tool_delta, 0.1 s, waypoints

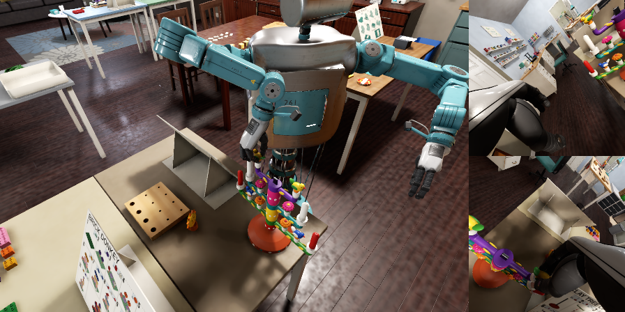R 56 538 594, 22 96 20, -80 29 -53, 14, tips 15 31 125, 21 59 126, 5 61 125. L 512 597 502, -14 96 -23, 49 27 83, 59, tips 15 -10 124, 22 -84 125, 4 -84 125. Base. Camera 1628, -2 67 74, 100 3 0

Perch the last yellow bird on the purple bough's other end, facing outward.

R500501504500500500486t501508498i500495498m500498499 L500500500500500500501t500499500i500501500m500500500 B500500500
